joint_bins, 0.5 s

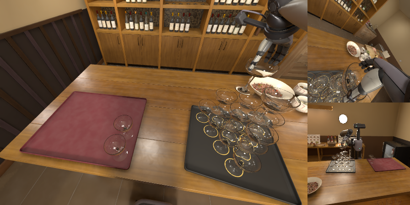R joints 150 36 46 73 -84 -94 73, 539 -294 1302, 0 0 -100, 56 -83 0, 81, tips 9 -9 103, 18 88 103, 3 90 103, -12 86 101. Torso joints 826. Base. Camera 131 8 1500, 68 9 -72, 13 -99 0

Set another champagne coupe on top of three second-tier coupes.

131 143 121 161 120 137 148 221 128 128 128 128 128 128 128 128 128 128 128 128 128 128 128 128
